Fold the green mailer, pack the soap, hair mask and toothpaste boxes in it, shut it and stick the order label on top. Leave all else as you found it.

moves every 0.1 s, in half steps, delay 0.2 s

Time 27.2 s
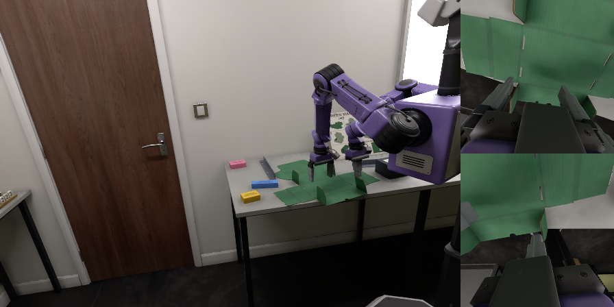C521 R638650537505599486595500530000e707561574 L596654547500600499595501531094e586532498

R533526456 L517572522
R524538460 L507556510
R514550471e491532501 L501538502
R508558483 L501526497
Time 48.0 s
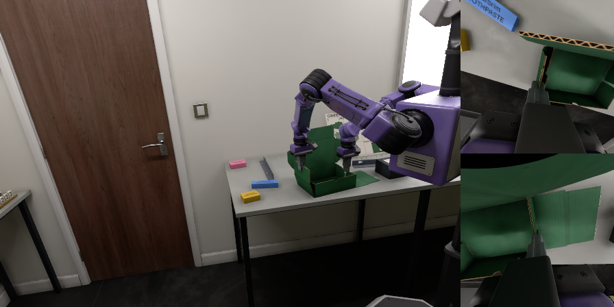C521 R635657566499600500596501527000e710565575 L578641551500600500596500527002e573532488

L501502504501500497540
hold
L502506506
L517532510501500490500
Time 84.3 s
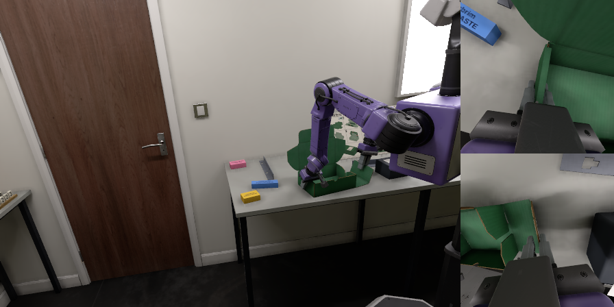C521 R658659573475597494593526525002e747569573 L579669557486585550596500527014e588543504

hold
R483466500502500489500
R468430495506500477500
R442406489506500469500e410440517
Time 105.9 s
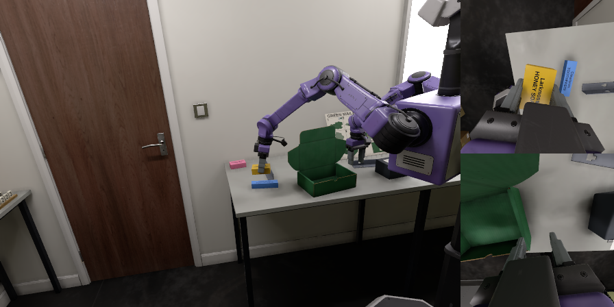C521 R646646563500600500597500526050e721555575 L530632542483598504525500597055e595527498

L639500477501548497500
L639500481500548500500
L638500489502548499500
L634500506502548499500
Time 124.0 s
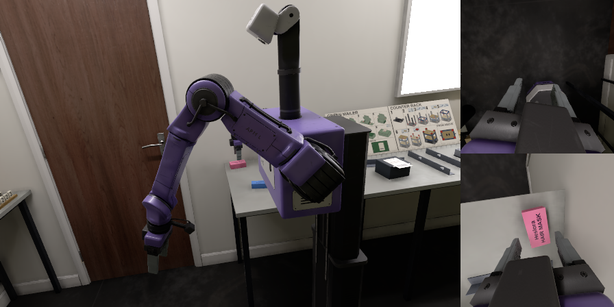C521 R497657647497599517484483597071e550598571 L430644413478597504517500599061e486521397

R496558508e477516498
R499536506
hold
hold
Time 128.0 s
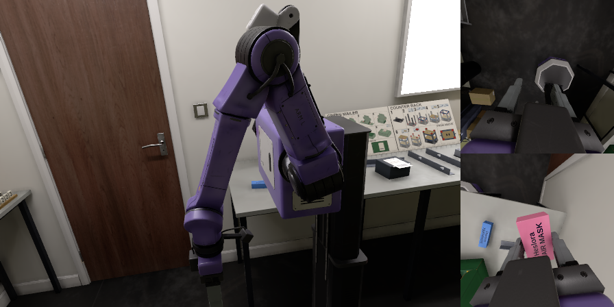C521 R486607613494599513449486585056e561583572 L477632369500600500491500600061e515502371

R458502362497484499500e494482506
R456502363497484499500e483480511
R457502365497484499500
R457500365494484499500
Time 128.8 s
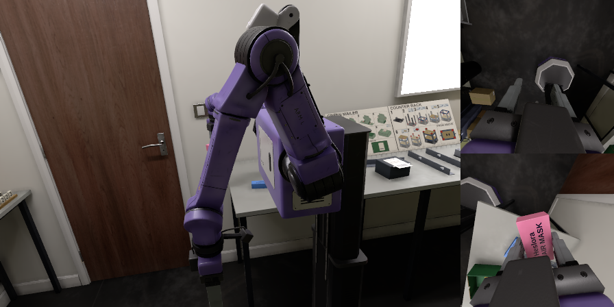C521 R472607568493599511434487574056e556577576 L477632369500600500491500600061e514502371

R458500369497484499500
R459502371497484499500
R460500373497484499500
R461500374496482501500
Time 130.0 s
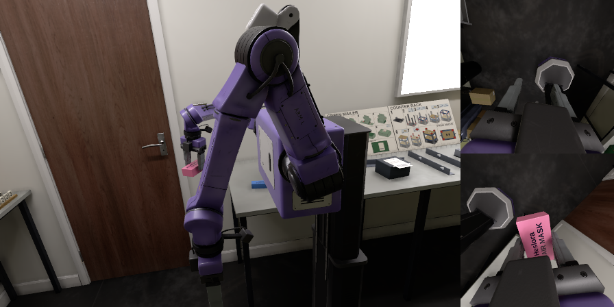C521 R451607502491599507414489549056e492562571 L477632369500600500491500600061e514502371

R481512440498490501500
R490508468498494501500
R495502489
hold
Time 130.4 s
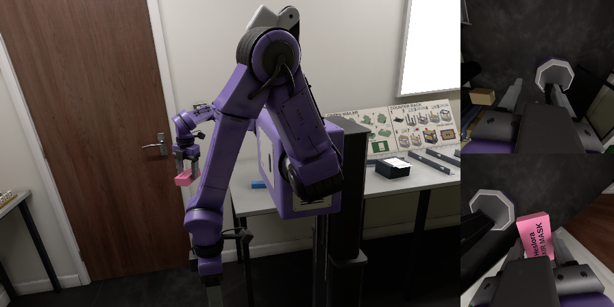C521 R447609488490599506410488542056e482562563 L477632369500600500491500600061e515502371

hold
hold
hold
hold
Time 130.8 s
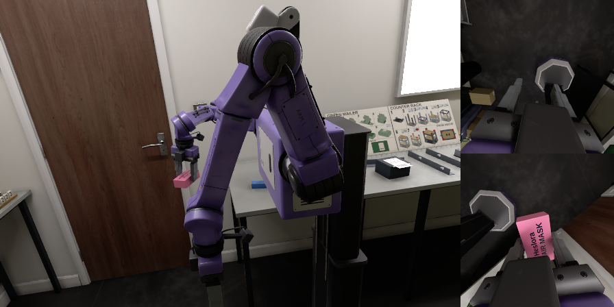C521 R446609488489599505410488542056e482562563 L478632369500600500491500600061e515502371

hold
B496500495
B490500487
B482500476
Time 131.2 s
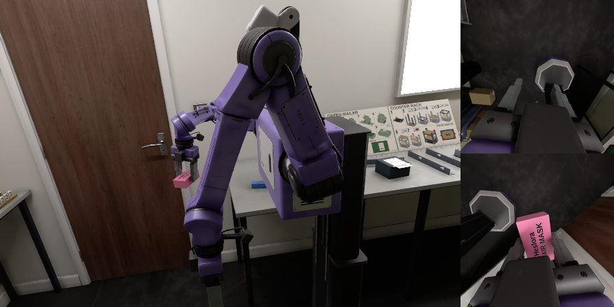C521 R446609487489599505410488542056e483562563 L477632369500600500491500600061e515502372

L504498502 B475501467
R509496503 B468501457
B462502449
L503498501 B456502442
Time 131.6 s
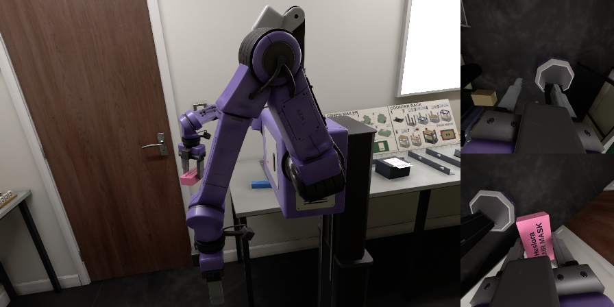C521 R454610494490599506412488547056e495562567 L479633374500600500497500600061e517502374

R503498501 B451503434
L503498501 B446504429
B442504423
B439504421
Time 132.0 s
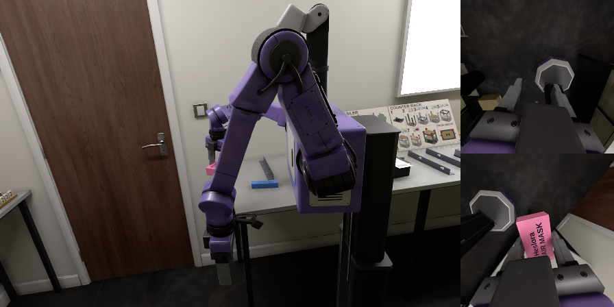C521 R486610512491599508423488563056e546562577 L486633389500600500516500599061e525502383

B438505418
R501498497 B436505415
L499500498 B436505415
B436505417
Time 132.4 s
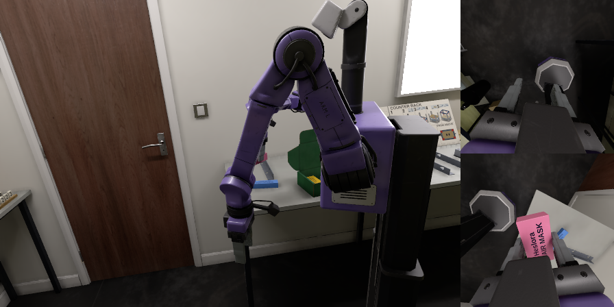C521 R528609525493599509440488579056e602562574 L500632406500600500539500592061e536502391

B438505417
B440505421
B443505425
B447504431
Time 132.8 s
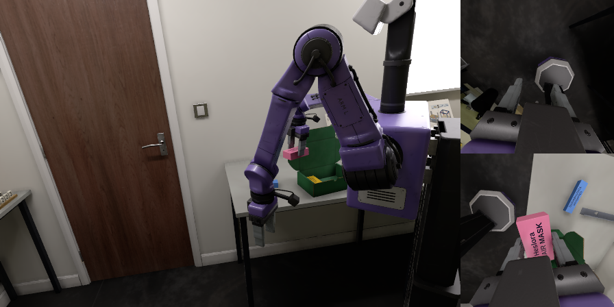C521 R568609528495599511458488590056e643562563 L515632418500600500557500582061e546502395

B451503438
B457503445
B463503452
R496500501 L497502499 B470502461
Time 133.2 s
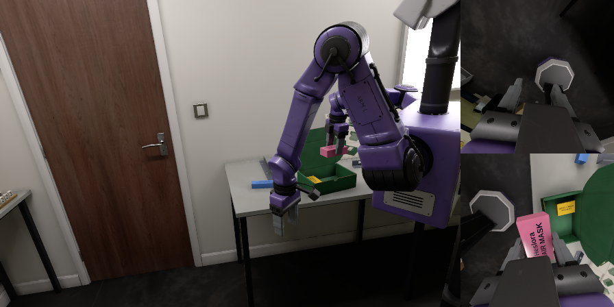C521 R610609522498599512479488597056e695562536 L534632426500600500574500567061e559502397

B477502472
B484501480
R494500502 L496502501 B491501489
R494500502 L497502499 B500501492
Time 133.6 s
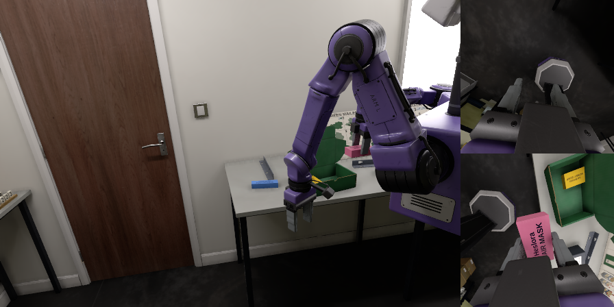C521 R628609516499599512489488599056e711562524 L543632428500600500581500559061e564502397

B510501484
B521500467
R499502506 L497502507 B531499448
B541498433
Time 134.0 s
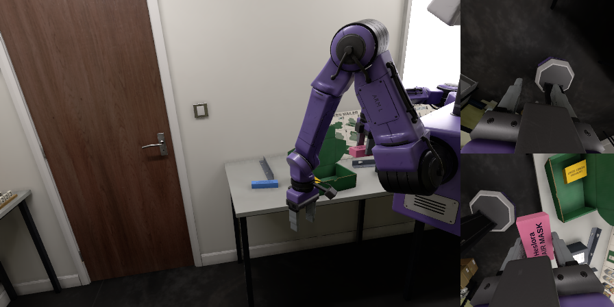C521 R631609515499599512491488599056e713562523 L544632429500600501582500557061e564502398

R504502507 L501500509 B547497425
B551496420
B552496418
B551496421
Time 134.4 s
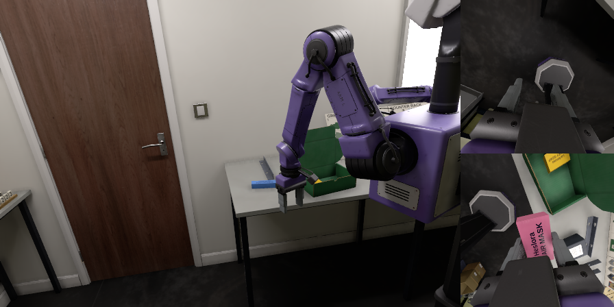C521 R642609533501599512509488599056e727562524 L541632464500600500591500541061e555502434

B547496428
B541497437
B533498451
B522498466
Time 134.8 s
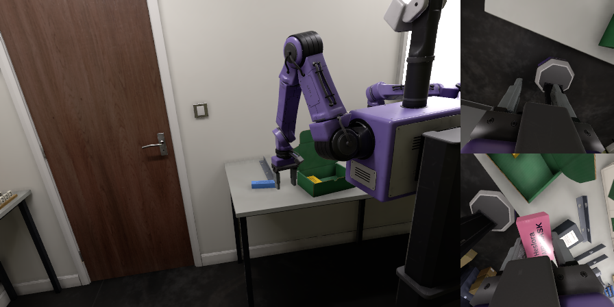C521 R659610550504599511530488595056e740562523 L546633504500600500598500522061e553502469

R498496494 B511499483
R497496492 L499498491
R496496493 L498498489
hold
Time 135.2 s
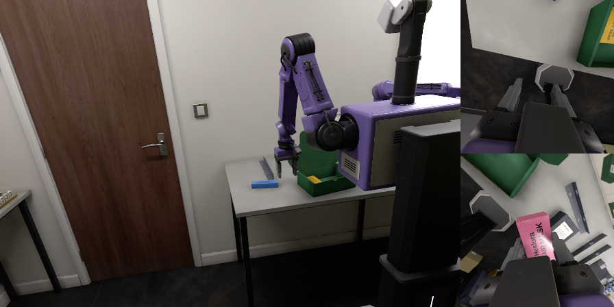C521 R667610555505599510538489592056e744562522 L550633519500600500599500513061e554502481

hold
hold
hold
hold
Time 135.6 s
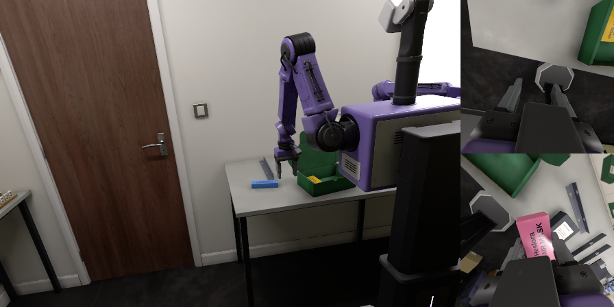C521 R666609554505599511537488592056e743562523 L550632517500600500599500514061e554502480

hold
R471516500500488500500 B500500500
R444536506500476500500
R419554509500468500500
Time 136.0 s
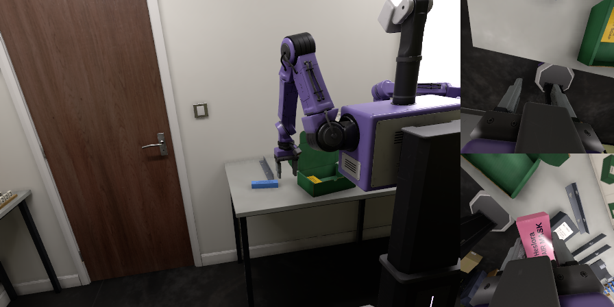C521 R666609555505599511537488592056e743562523 L550632517500600500599500514061e554502480

R407560509501466502500e432534556
R401564507503464501500e424542556
R398566506504464502500e421548551 Le497502499
R399568508504464502500e416548544
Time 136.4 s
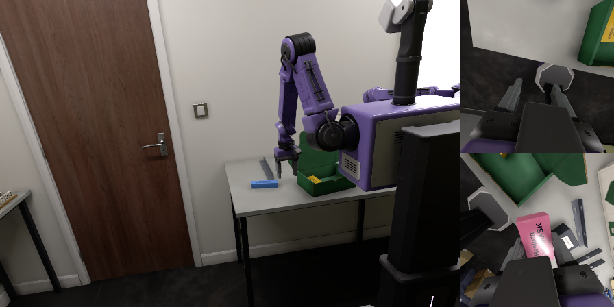C521 R652619556503599512519488597056e731567533 L550632518500600500599500514061e554502480

R397568509504466502500e415548538
R399566511503466501500e415552531
R402564508503466501500e415550524
R411558507503466501500e424548515
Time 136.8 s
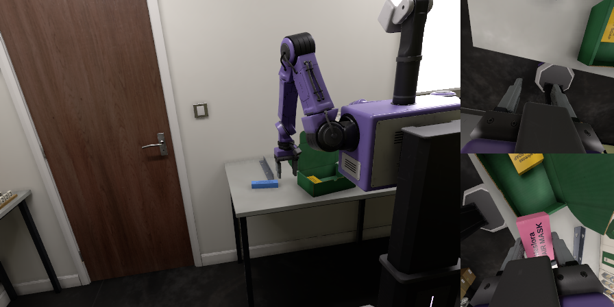C521 R637629558500599513500487599056e720573539 L550632517500600500599500514061e554502480

R421550505504468502500e432540510
R447534504504478502500e457526505
R472516502503488501500e477516501
R491506501e493506500
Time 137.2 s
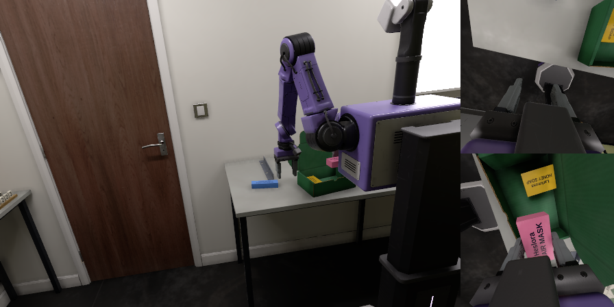C521 R619641559497599514478485596056e703582543 L550633518500600500599500514061e554502480

R497500499501498502500
hold
hold
hold
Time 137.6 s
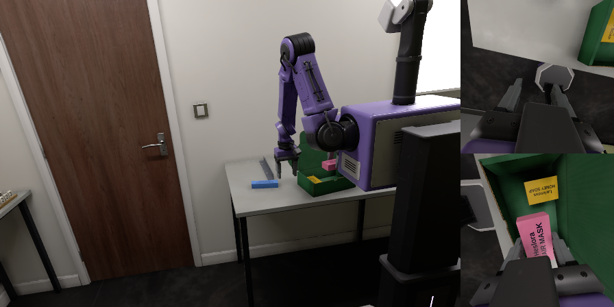C521 R617642559496599515475484596056e702583543 L550632518500600500599500514061e554502480

R494534523
R490568546500498500500e477540494
R487590552e474550491
R487586542e472548490
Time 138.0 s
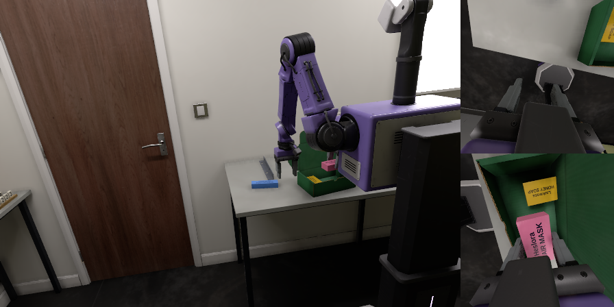C521 R616647563496599515475484595056e701586543 L550632517500600500599500514061e554502480

R489578527e476540490
R490570514e479536490
R493556504e484528491
R497542499e491522494
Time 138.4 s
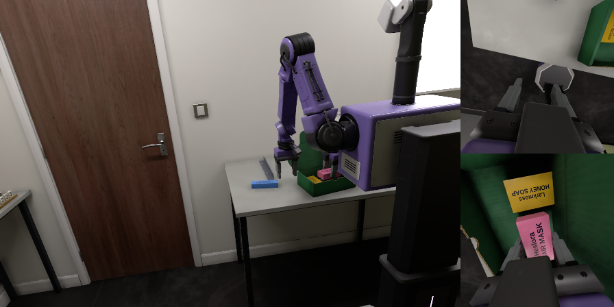C521 R614660569496599515474485595056e697592541 L550632518500600500599500514061e554502480

R500524500
hold
hold
hold
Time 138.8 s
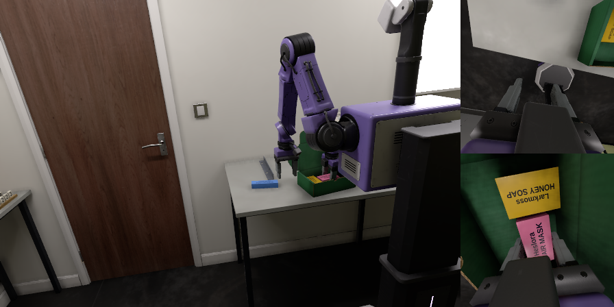C521 R613667569496599515474484595056e695596540 L550632518500600500599500514061e554503480

R500500500500500500506
hold
hold
hold
R500492500
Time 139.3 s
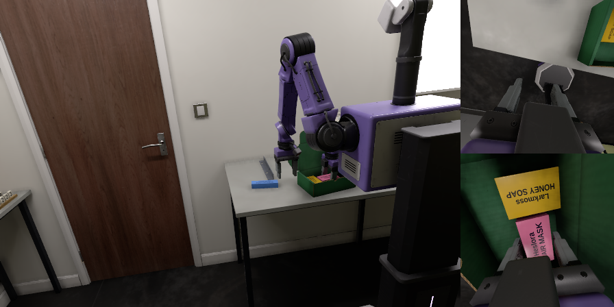C521 R613667569496599515474484595062e695596540 L550632518500600500599500514061e554503480

R500480500
R501450494
R504416485e515462512
R509390467e528450513
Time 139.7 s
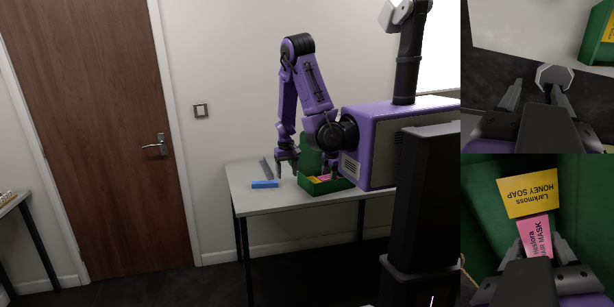C521 R613664569496599515474484595062e696594541 L550632518500600500599500514061e554503480

R515386447e532444512
R516408446e526452509
R511446463
hold
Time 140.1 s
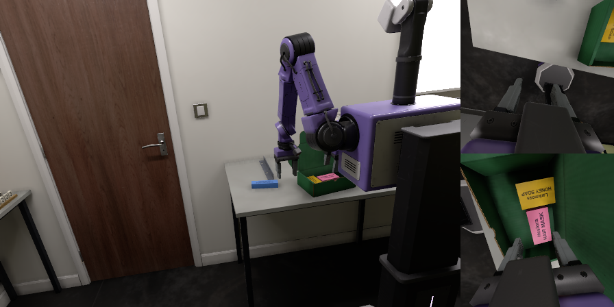C521 R615645561495599516474483595062e701585543 L550632517500600500599500514061e553502480

hold
hold
hold
R498464497497500507500 L490506528500532500497
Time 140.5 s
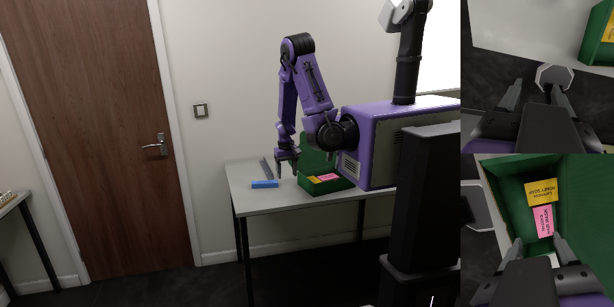C521 R616643560496599515474484595062e702584543 L550632518500600500599500514061e554502480

R496428498495500513497e520476501 L480512557500564500500
R494398499491498518500e527464501 L471518585500588500500
R493390500489498519500e529462500 L466520596500594500497
R494382499491498518500e524456500 L463522602501594502500
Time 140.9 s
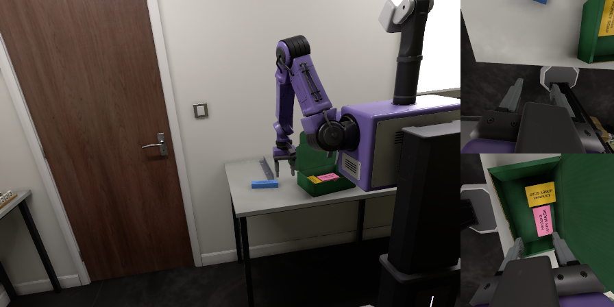C521 R615633559489599513475485596059e705580543 L547634525501600500599499483058e547506484

R496376498491498518500e522452500 L462522605501594502500
R502372496491498518500e521450498 L463522607501594502500
R513374494489498519497e532454493 L462522608503594501500
R542392494489498519500e558468482 L460524609503594501500
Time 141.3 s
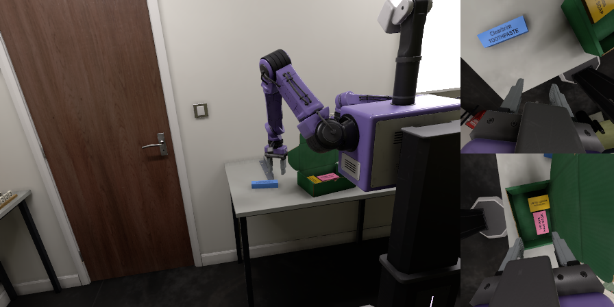C521 R615611559478597507475487596059e709572543 L541638544500600499573499432055e534518492

R574416498489498519500e582488471 L462528608503594501500
R594452528491498518500 L466534600501594502500
R596478563491498518500 L472542591501590502500
R579496599489498519500e548528475 L478554571501568502500
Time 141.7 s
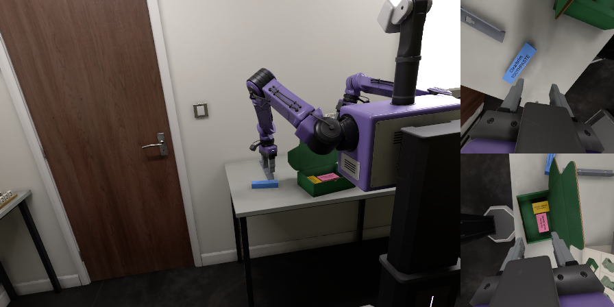C521 R623596558467595502475490596056e717568541 L534642561500600500530500405055e526529498

R560500621489498519497e517532489 L483562550502544499500
R546500628491500518500e491526504 L490550528502520499500
R540502630492500517500e475518512 L496528515
R539508626492500517500e465514516 L501510504503502501500
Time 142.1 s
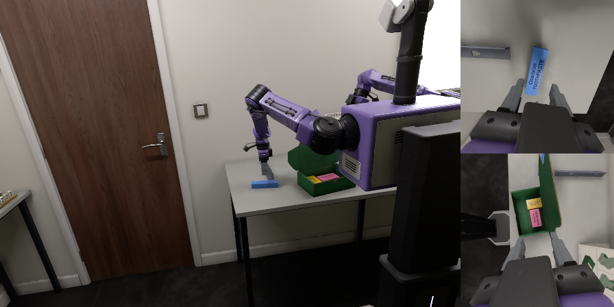C521 R637594578455589494475494597053e726573536 L530653573500600499491499400055e523546507

R537514620492498520500e452510522
R533540606492498520500e450518522
R524568590492500520500e453528517 L501500502500500500500
R514592560492500517500e465540509
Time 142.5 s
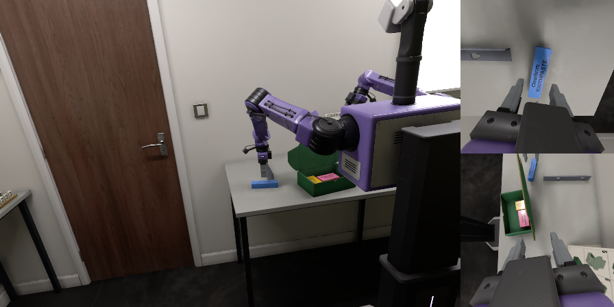C521 R643595597446583489474496597053e721575539 L530654573500600500489500401055e524547508

R506604534492500517500e475550502 L500500500
R501604512492500517500e485556496
R498594501492500517500
R497564499
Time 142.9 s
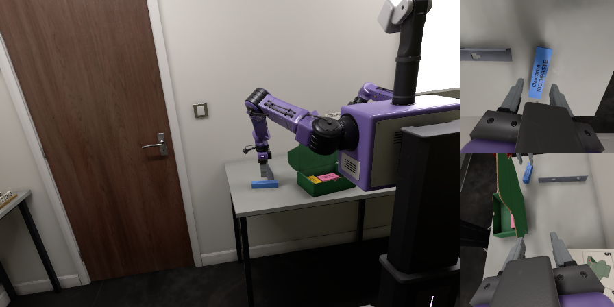C521 R646613608436575484474499597053e714584540 L530654574500600500489500401055e524547508

R497534499497500507500
hold
R499504498
hold
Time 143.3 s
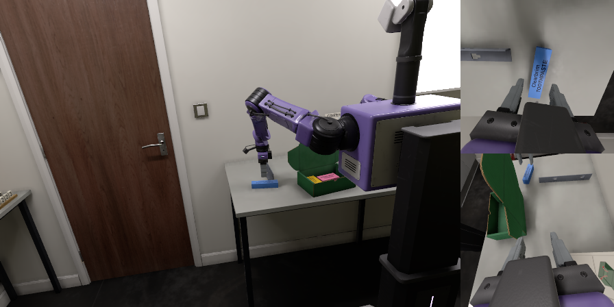C521 R645622608432571482474500596053e713588539 L530654574500600500489500401055e524547508

hold
hold
L502518496
L504538495
L504556492
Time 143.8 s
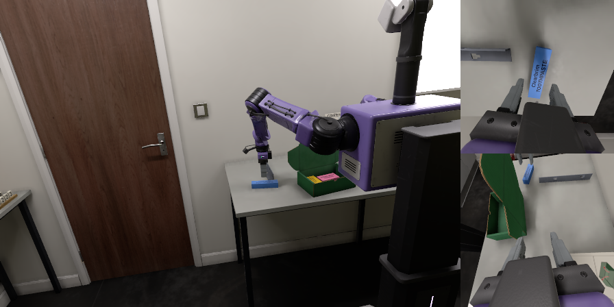C521 R645622608432571482474500597053e713588539 L530654573500600500489500401055e524547508

L502562496500498500500
L502562496
L502556499
L502536499
